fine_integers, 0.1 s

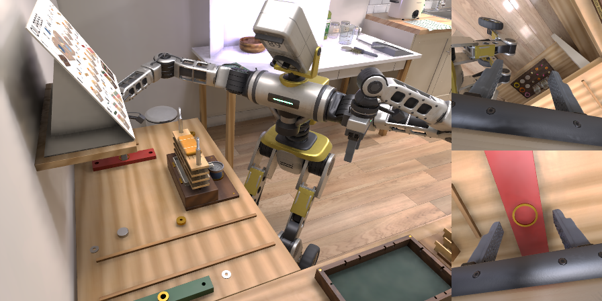R 451 -474 848, 0 0 -100, 57 82 0, 74. L 240 280 1023, 0 0 -100, 100 2 0, 67. Base. Camera 1087 394 1539, -70 -45 -56, -55 84 2
45057,-47428,84823,9348,29976,-36,7362,23999,27994,102281,-22014,-22390,16,6722,0,0,0

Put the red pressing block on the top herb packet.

44890,-47534,83123,9403,29976,-40,7362,24005,27981,102280,-22009,-22390,21,6722,-1,-2,-1
